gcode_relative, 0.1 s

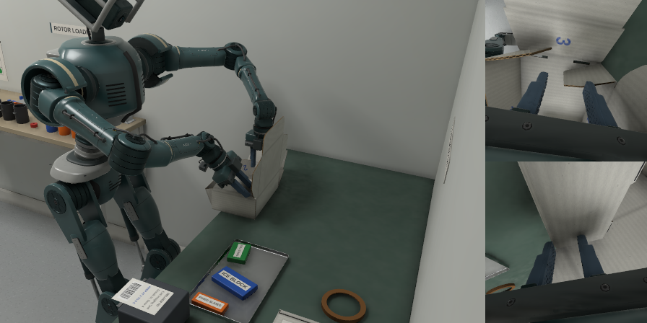R 495 73 900, 59 33 -74, -16 94 29, 32. L 456 277 883, -1 0 -100, 100 -3 -1, 50. Base. Camera 984 -1062 1592, -37 82 -44, 91 42 3

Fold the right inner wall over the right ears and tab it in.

T1 G91 G1 X0.0 Y0.0 Z0.0 A0.0 B0.0 C0.0 S40.7
M100 (base) 0.2 -0.4 0.0
